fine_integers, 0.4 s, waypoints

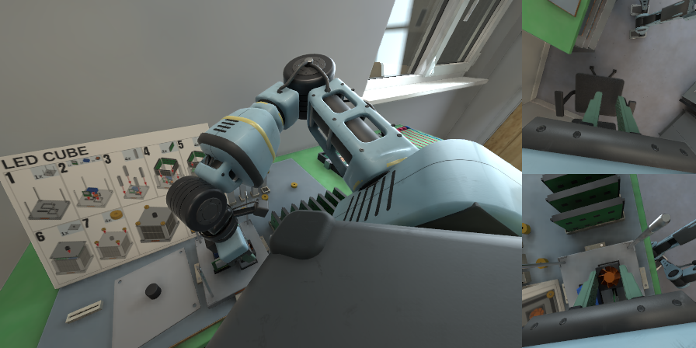R 332 -229 879, -17 -29 -94, -87 50 0, 37. L 347 381 1083, 0 0 -100, -97 25 0, 26. Base. Head -55 38. Camera 179 -71 1278, 45 -65 -62, -82 -57 0
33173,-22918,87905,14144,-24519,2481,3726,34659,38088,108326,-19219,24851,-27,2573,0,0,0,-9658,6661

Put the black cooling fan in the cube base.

33169,-22921,86706,14152,-24567,2476,12,34629,38063,108331,-19220,24852,-27,2573,2,-9,0,-9650,6662
